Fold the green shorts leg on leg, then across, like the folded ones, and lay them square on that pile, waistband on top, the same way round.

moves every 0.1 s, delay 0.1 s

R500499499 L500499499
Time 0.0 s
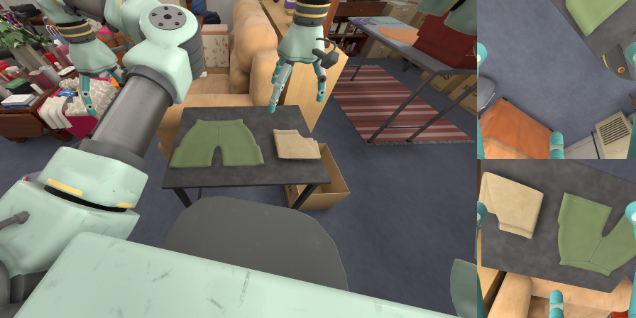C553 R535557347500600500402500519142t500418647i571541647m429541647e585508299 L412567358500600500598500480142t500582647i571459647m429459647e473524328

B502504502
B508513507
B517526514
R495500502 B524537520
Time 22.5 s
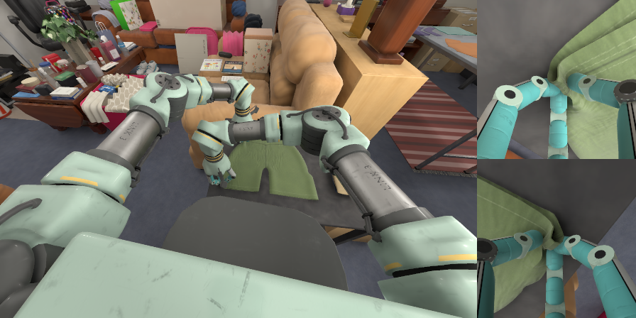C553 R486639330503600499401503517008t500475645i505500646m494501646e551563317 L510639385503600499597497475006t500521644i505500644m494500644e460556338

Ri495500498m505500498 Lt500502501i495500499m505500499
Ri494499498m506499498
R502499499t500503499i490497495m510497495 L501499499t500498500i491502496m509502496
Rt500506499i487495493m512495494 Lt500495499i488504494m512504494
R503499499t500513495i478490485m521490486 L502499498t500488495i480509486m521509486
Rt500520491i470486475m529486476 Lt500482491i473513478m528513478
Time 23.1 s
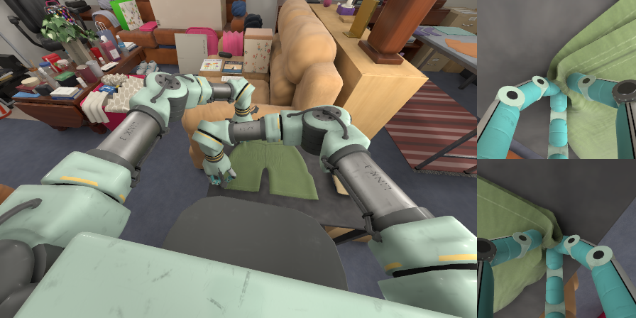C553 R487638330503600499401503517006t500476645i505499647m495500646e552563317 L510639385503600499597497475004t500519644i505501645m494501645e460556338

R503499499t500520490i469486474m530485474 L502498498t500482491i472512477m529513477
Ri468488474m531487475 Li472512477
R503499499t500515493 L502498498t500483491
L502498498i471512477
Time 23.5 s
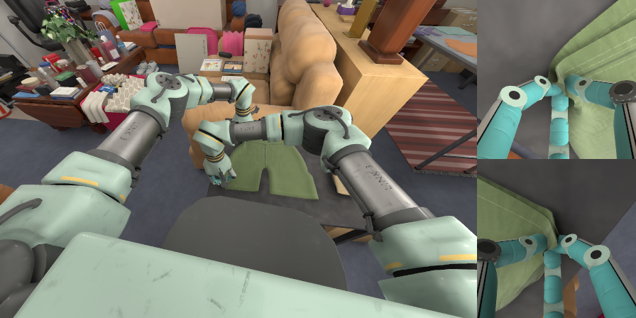C553 R487639330503600499402503517004t500482643i505497646m495497646e552563317 L510639385503600499597497475003t500518644i504502645m495501645e461556338

hold
Rt500516492m531487474
Lt500482490i471512476m530513476
R501499499
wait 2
R501497499 L500498498
R501495499500500501500 L500496498
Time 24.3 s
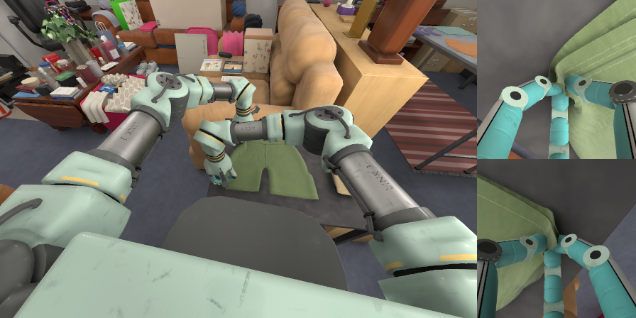C553 R487638330503600499402503517003t500482643i505497646m495497646e553563317 L511639385503600500597497475003t500518644i504502645m495502645e461556338

R502490499501500503500 L500493498501500501500
R502485499501500504500 L501491498502499502500
R504480498501500506500 L502488498503499503500
R505476498501499508500 L503485497503498503500
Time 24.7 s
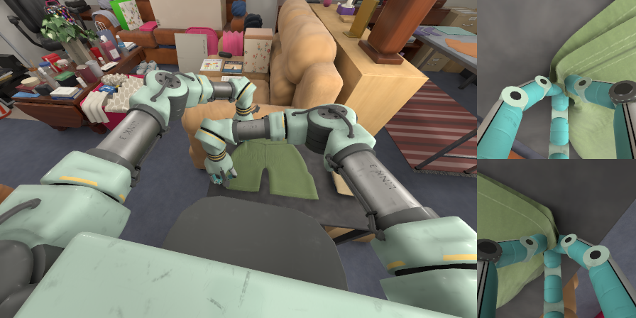C553 R488636330501600500401500517003t500482643i505497646m496497646e556562318 L511637385502600501597498475003t500518644i504502645m495502645e461554338

R509472498501499509500 L505482497504498504500
R512468498501499510500 L507480497504497504500
R517465497501499511500 L510479496504497505500
R521463496502499513500 L512477496505497505500
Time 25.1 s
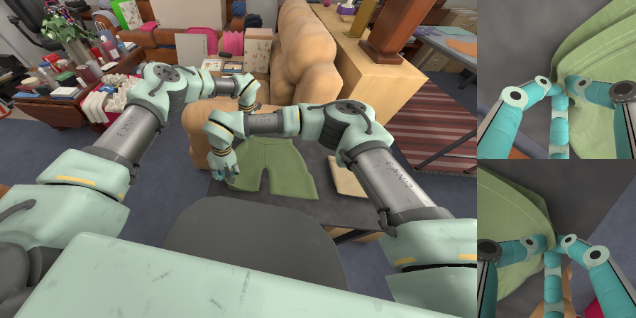C553 R490627329491600501402491516003t500482643i505497646m495497646e566559318 L512632384498600505597503477003t500518644i504502645m495502645e463549338

R526463495502499514500 L515477496505497506500
R531464495502499514500 L518477496505496506500
R536466495502499514500 L520479495505496506500
R539469494502499514500 L522480495506496505500
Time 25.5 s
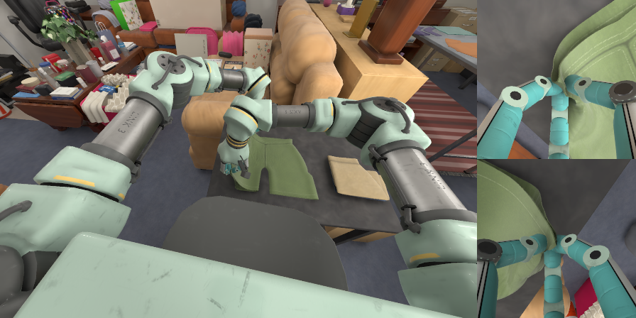C553 R498616328476597503404476515003t500482643i505497646m495498646e583557314 L516625384492599510598510481003t500518644i504502645m495502645e469544337

R541473494502499514500 L524482494506496505500
R543476493502499513500 L525484494506496505500
R543481494502499512500 L525487495505496505500
R541484494502499512500 L523490495505497505500
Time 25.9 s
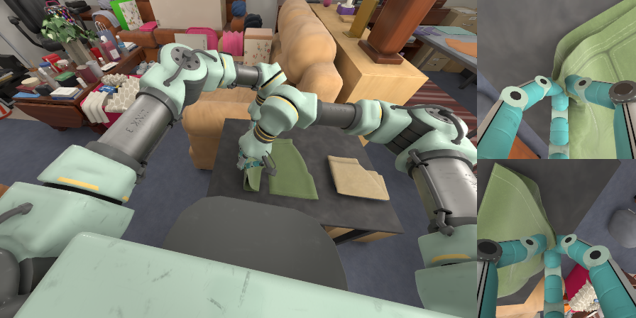C553 R510607327462592505409461513003t500482643i505497646m495498646e603559306 L524620383486598515598516486003t500518644i504502645m495502645e478541334

R538488494501499511500 L522492495505497504500
R534491494501499510500i468487473 L520494496504497504500
R529494495501499508500 L516495496504497503500
R524496496501499506500 L513497496503498502500
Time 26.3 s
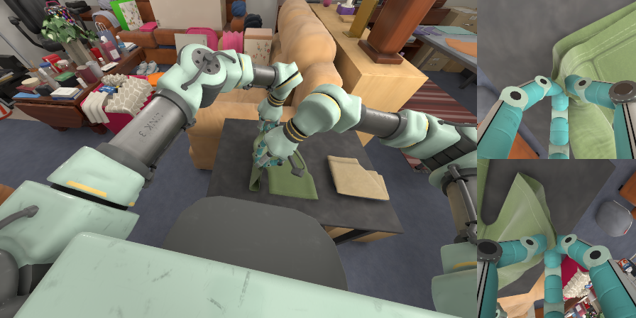C553 R523604325450586506415449511003t500482643i505497646m495498646e617563296 L531618382480596520597522491003t500518644i504502645m495502645e487542331

R517497497501499504500 L509497497
R511498498500500503500 L506498497501499501500
hold
R502499499500500501500
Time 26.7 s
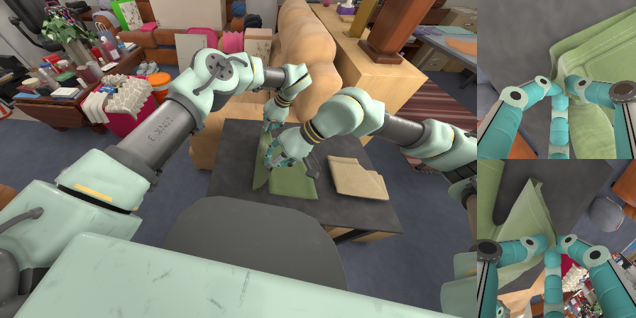C553 R527603325446584506417446510003t500482643i505497646m495498646e621564291 L534617381478595521597524493003t500518644i504502645m495502645e491543329

L499498499501500500500
hold
hold
hold
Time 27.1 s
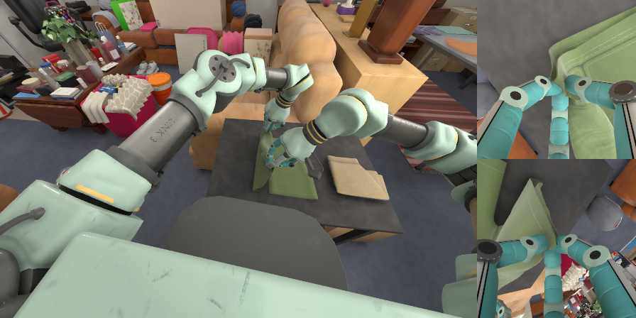C553 R528603325446584506417445510003t500482643i505497646m495498646e622565291 L534617381478595522597524493003t500518644i504502645m495501645e491542329

hold
hold
R498499499 L497499499
R497499499
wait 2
L498498498
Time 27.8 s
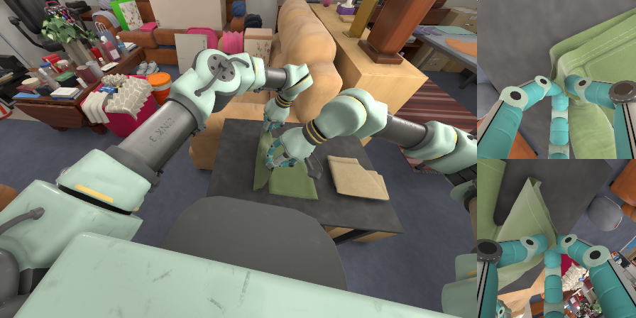C553 R528603325446584506417445510003t500482643i505497646m495498646e622565291 L534618382478595522597524493003t500518644i504502645m495502645e490542329

hold
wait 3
R498498500 L498499499
R497498500 L496499499 B500499499
R495498500 L494499499 B500497498
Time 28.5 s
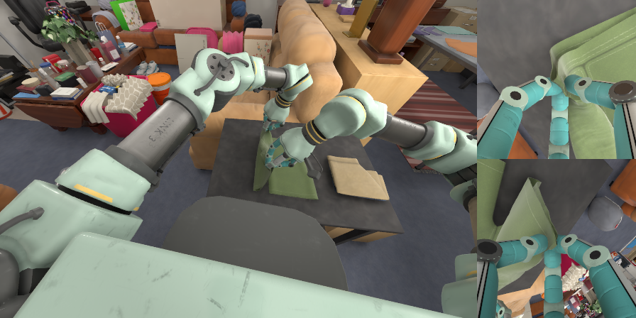C553 R527603325446584506417445510003t500482643i505497646m495498646e622565291 L534617381478595522597524493003t500518644i504502645m495502645e490542329

R493499500 L491499499 B500496498
R491499500 L489498500500499500500 B500495497
R488499501500499500500 L486498501 B501494496
R486499501 L483498501 B501492496
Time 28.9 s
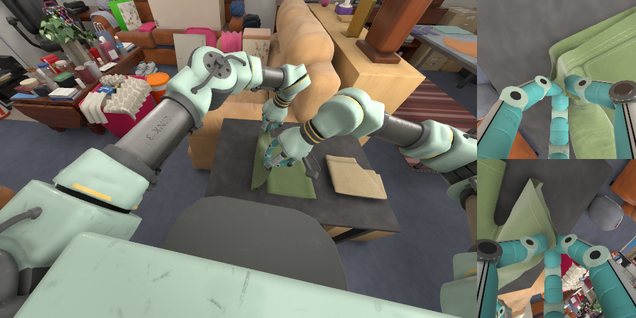C553 R526603325446584506417445510003t500482643i505497646m495498646e621565292 L532617382478595522597524493003t500518644i504502645m495502645e489541331

R484499502500498500500 L481499502500499500500 B501491495
R482499501 L479499502500498500500 B500490494
R480498501501498500500 L477498501 B501489494
R478498501 L474498501500498500500 B501488493
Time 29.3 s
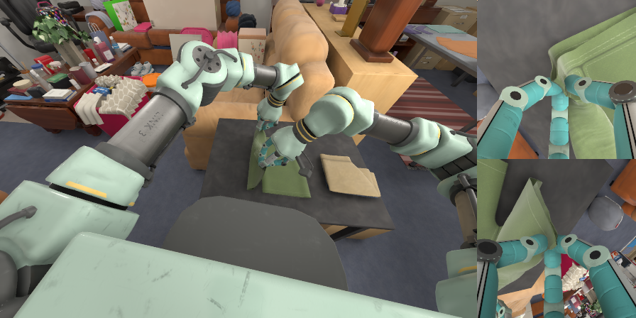C553 R518600325446584505417445509003t500482643i505497646m495498646e614562295 L523615381478595521597524495003t500518644i504502645m495502645e480536331

R476499502500498500500 L472498502500498500500 B501487492
R474499503500498500500 L470499502 B500486492
R473499502500498500500e478497516 L468498502500498500500 B501486492
R472498502500498500500e477497516 L467498502500497500500 B501485491
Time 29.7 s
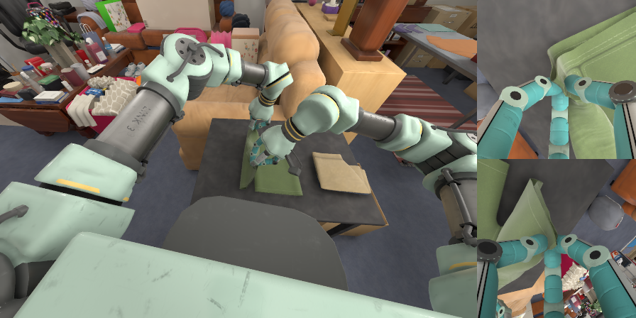C553 R510605326445584504417445507003t500482643i505497646m495498646e607567300 L514620383477595521597524496003t500518644i504502645m495502645e472539334

R471499502500498500500 L465499502 B501484491
R470499502500497500500 L464499502500497500500 B501484491
R469499502 L464499501500497500500 B501484490
R468499502501497500500 L463498501 B501483490
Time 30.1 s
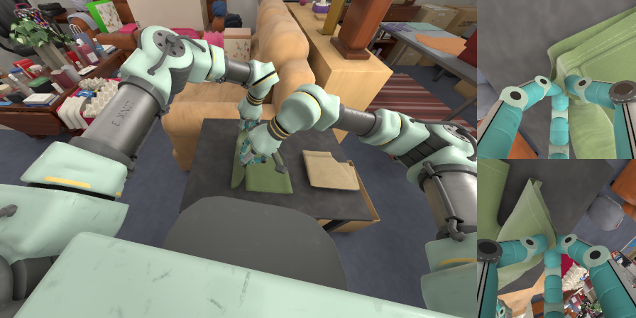C553 R501601328445584503416445505003t500482643i505497646m495498646e599562305 L504615384477595520597524499003t500518644i504502645m495502645e462532336

R467499501 L462498501500497500500 B501482490
R468498501500497500500 L463498501500497500500 B501482490
R468498501500497500500 L463499501500497500500 B501483490
R468498500500497500500 L462499500500497500500 B501483490
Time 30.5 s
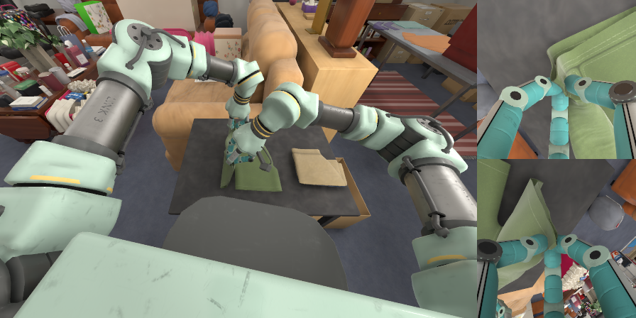C553 R493600325445584502416445502003t500482643i505497646m495498646e592561306 L494615382476595519597524502003t500518644i504502645m495502645e454530333

R467499500 L462499500 B501483490
R468499500500498500500 L463498500500497500500 B501483490
R470499500500498500500 L465498499 B501484490
R471498500501497500500 L466498499500497500500 B501484491
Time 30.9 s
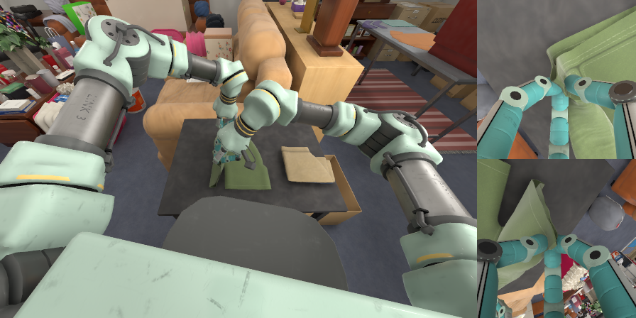C553 R478600326446584500416446501003t500482643i505497646m495498646e577561310 L477614383476595519597524505003t500518644i504502645m495502645e439528334

R472498499 L466499499 B501485491
R473498499501498500500 L468499499500498500500 B501486492
R474499499500498500500 L469499499500498500500 B501487492
R475499499500498500500 L471498498500498500500 B501487492
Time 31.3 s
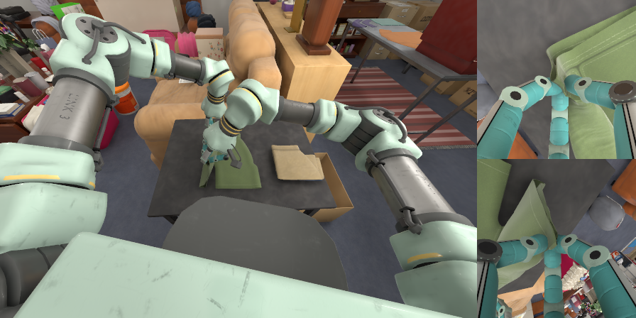C553 R472600328446584499416446498003t500482643i505497646m495498646e572561314 L470615384476595518597524507003t500518644i504502645m495502645e434528334

R477499499500498501500 L474498498500498500500 B501488493
R480498498500498501500 L476498498500498500500 B501489494
R482499498 L478498498500498501500 B501490494
R483499498500499500500 L480499498 B500491495
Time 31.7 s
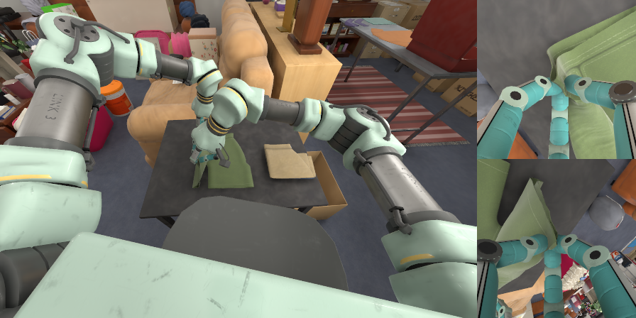C553 R467600329445584497416445495003t500482643i505497646m495498646e567561317 L463615385475595517597523510003t500518644i504502645m495502645e429528333

R485499498500499500500 L483498498 B500492496
R488498498 L486498498500499500500 B500493496
R490498498500499500500 L489498498 B501495496
R493498499 L491499499500499500500 B500496498
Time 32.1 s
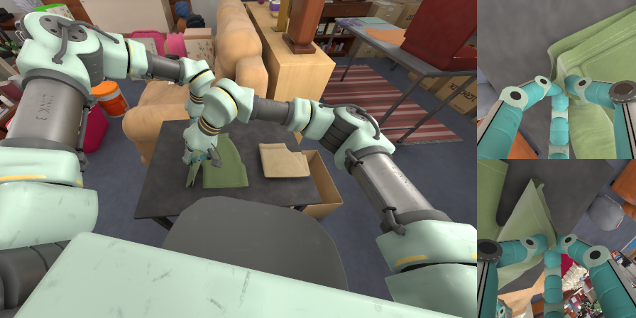C555 R464600324446584496416445494003t500482643i505497646m495498646e564561313 L459615381474595517596524512003t500518644i504502645m495502645e427528327

R495499499500499500500 L494499499 B500498499
L496498498
hold
hold
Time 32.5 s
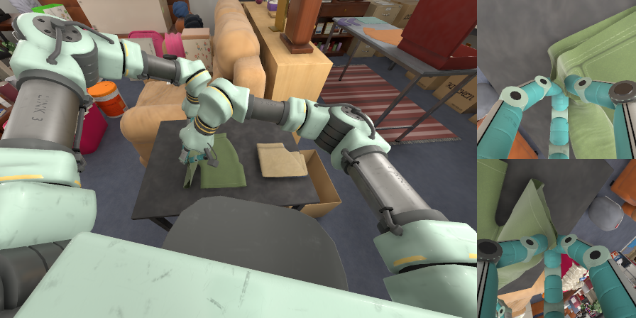C553 R459601326446584496416445494003t500482643i505497646m495498646e559561315 L454615383474595517596524511003t500518644i504502645m495502645e422528329

hold
R501498499 L501498499
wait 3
R502498499 L501498499
R504498499 L503498499e502506502
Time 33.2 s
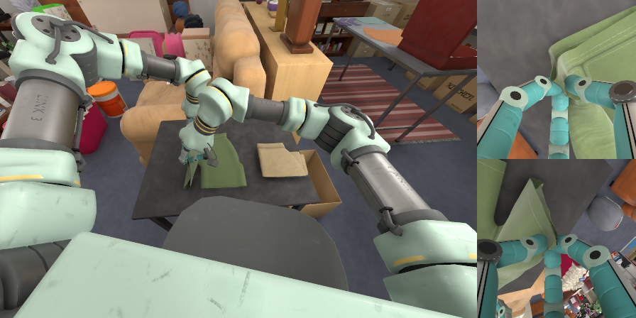C553 R459601326446584496416445494003t500482643i505497646m495498646e559561315 L454615383474595517596524511003t500518644i504502645m495502645e423528329

R508496499 L505497499500499501500e504508503
R512495499 L508497499500499502500e507508504
R516494499 L511497499500499502500e512508506
R520493500500500501500 L514497499500499503500e517504506
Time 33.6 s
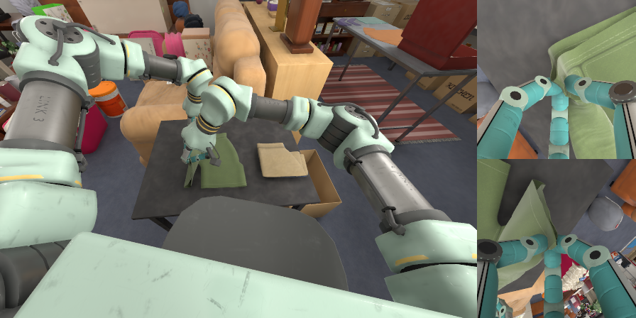C553 R463599326446584496416445494003t500482643i505497646m495498646e562560314 L457614383473595516596525512003t500518644i504502645m495501645e424529330

R524494500 L516498499500498503500
R527494500 L518498500499498504500
R530499501500499501500 L519499500499498505500
R532503501 L521500500499498505500
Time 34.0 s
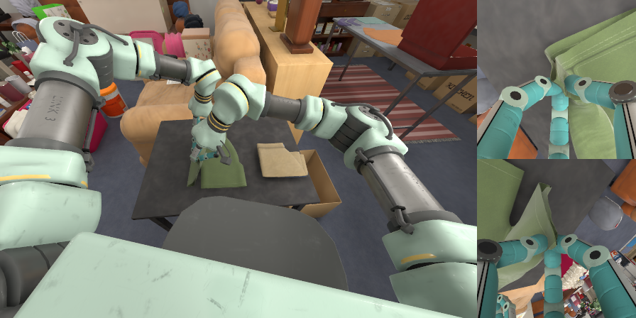C553 R470598327445583496417445494003t500482643i505497646m495498646e570561314 L461615383469594515595529514003t500518644i504502645m495501645e431530332

R533509501 L522503500500497505500
R534513500 L522505500500497505500
R533518500500500501500 L522508500500497506500
R533521500 L521510500500497506500
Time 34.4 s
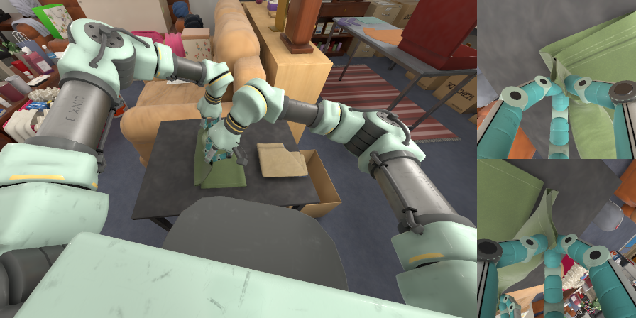C553 R480602327444583496417444494003t500482643i505497646m495498646e580564311 L468616384463592514592534516003t500518644i504502645m495501645e440531334

R531523500501499501500 L520512500499497506500
R529525501501499501500 L519513500499497505500e532521504
R526526500 L517513499500497505500e529524504
R522527500500500501500 L515514499500498505500e525526503
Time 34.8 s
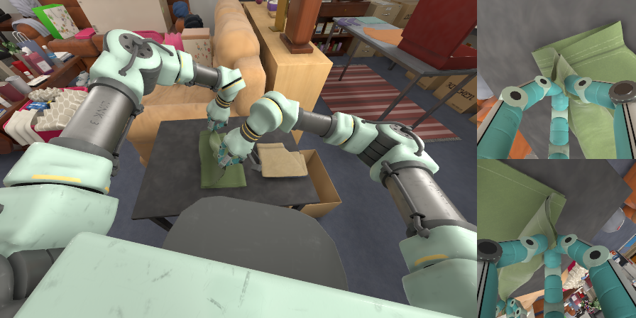C553 R489610328443582496418443493003t500482643i505497646m495498646e588570307 L473621384457590511590540519003t500518644i504502645m495501645e450536335

R518527500 L512514499500498505500e525524502
R515526500500500501500 L510513499500498505500e526521501
R512524500 L508512499500498504500
R510521499 L506511499500498504500
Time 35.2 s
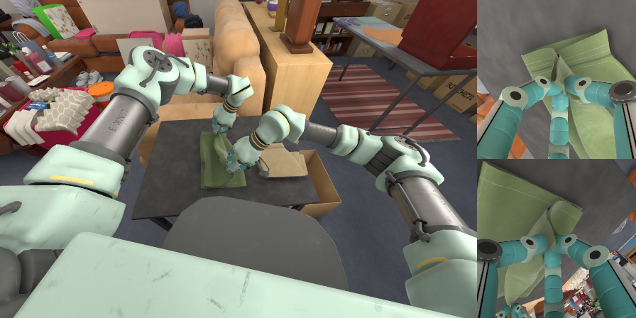C553 R495619328442581496419442493003t500482643i505497646m495498646e593575303 L477625384452587510587545521003t500518644i504502645m495501645e457543336

R507518499 L504509499
R505515498 L503507499500499502500
R503511499 L502505499
R502507499 L501503498500500501500
